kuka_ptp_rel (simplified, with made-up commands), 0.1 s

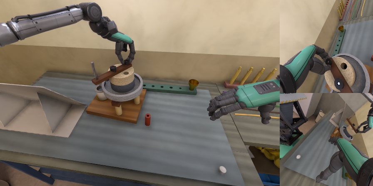R joints 78 81 -69 115 121 -75 -60, 383 -245 216, 0 0 -100, -1 100 0, 96, tips 15 -27 114, 21 120 115, 4 120 116, -13 121 113, -28 117 92. L joints 105 42 -95 78 102 -56 -9, 618 145 264, 1 0 -100, -73 69 -1, 16, tips 14 -30 124, 24 -64 125, 7 -59 125, -11 -43 55, -22 -42 51. Torso joints 279. Base. Head 8 38. Camera 124 11 539, 72 11 -68, 14 -99 -1

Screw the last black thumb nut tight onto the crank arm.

L: GRIP(1.4)
